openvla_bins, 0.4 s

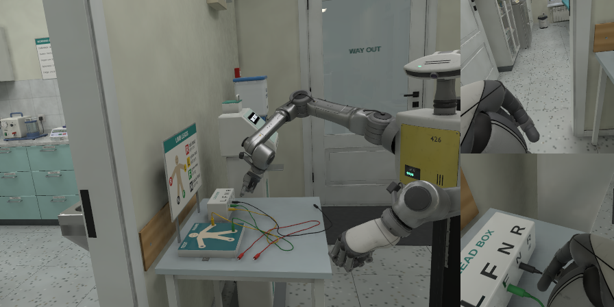R 49 187 1606, -45 90 2, 12 4 99, 21, tips 15 25 122, 17 77 124, 7 48 77, -11 44 70. L 283 258 849, 1 79 62, 99 -11 13, 10, tips 17 -32 123, 18 -70 124, 7 -47 80, -11 -43 71. Base. Camera 652, -8 -97 -23

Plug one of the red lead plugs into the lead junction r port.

137 142 47 143 114 131 52 128 128 128 128 128 128 128 128 129 128 128 129 128 128 128 128 128 128 25 128 128 128 128 128 128 128 128 128 128 128 128 128 128 128
